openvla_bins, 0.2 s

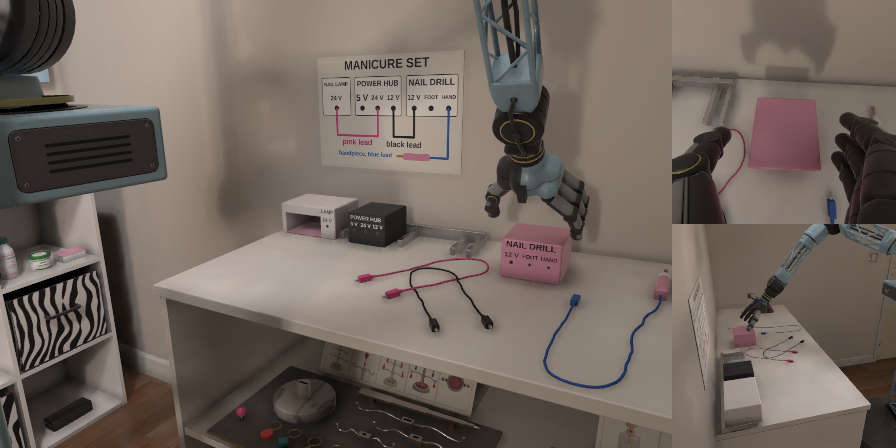R 400 -20 1080, 35 58 74, 85 12 -51, 142, tips 0 -84 175, 30 81 178, 0 81 178, -30 81 178. Base. Camera 420, -4 -96 -27

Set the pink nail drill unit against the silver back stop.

134 144 137 128 128 128 229 128 131 130 128 126 129 128 126 129 128 127 128 128 128 128
